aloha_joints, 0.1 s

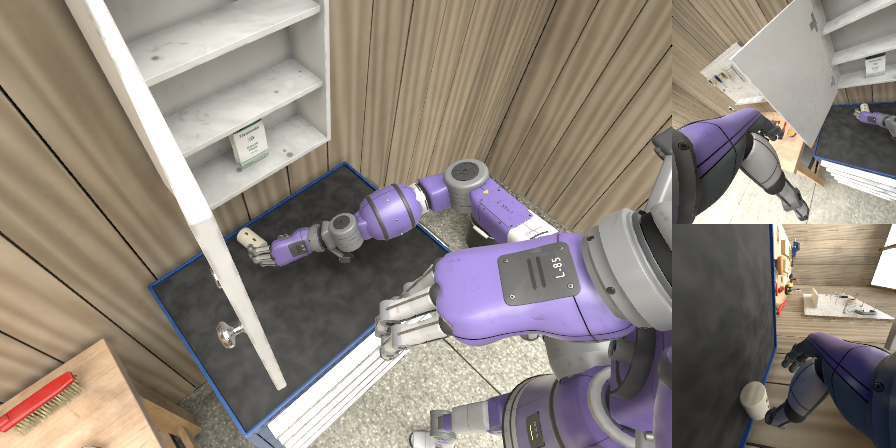R joints 65 67 -73 92 3 -20 17, 598 -387 1038, 69 -48 -54, 64 76 14, 67, tips 15 5 124, 21 88 125, 4 88 125, -13 89 122. L joints 163 11 -78 66 -71 115 -118, 291 -5 1579, 0 0 -100, -100 0 0, 96, tips 15 12 123, 21 -106 124, 4 -106 125, -13 -107 122. Torso joints 528. Camera 387 125 1909, 4 -56 -82, -100 -8 0
[2.853, 0.191, -1.358, 1.154, -1.247, 2.009, -2.056, 1.00, 0.015, 0.012, 0.123, 0.021, -0.106, 0.124, 0.004, -0.106, 0.125, -0.013, -0.107, 0.122, 1.134, 1.174, -1.278, 1.609, 0.047, -0.348, 0.302, 0.70, 0.015, 0.005, 0.124, 0.021, 0.088, 0.125, 0.004, 0.088, 0.125, -0.013, 0.089, 0.122, 0.528]

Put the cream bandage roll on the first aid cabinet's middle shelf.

[2.853, 0.191, -1.358, 1.154, -1.247, 2.009, -2.055, 1.00, 0.015, 0.012, 0.123, 0.021, -0.106, 0.124, 0.004, -0.106, 0.125, -0.013, -0.107, 0.122, 1.305, 1.155, -1.496, 1.535, 0.268, -0.288, 0.080, 0.71, 0.015, 0.005, 0.124, 0.021, 0.089, 0.126, 0.004, 0.088, 0.125, -0.013, 0.089, 0.122, 0.528]
